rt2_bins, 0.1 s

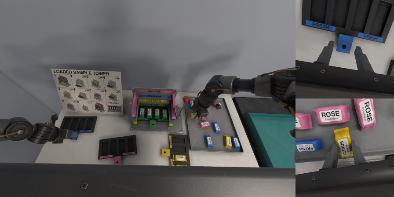R 487 -303 48, 0 0 -100, -100 -8 0, 31. L 341 461 49, 26 0 -97, 2 -100 1, 50. Base. Head 1 56. Camera 122 1 771, 56 1 -83, 2 -100 0

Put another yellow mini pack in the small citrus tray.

0 116 133 135 129 129 117 196 128 128 128 128 128 128 140 128 128 128 128 128
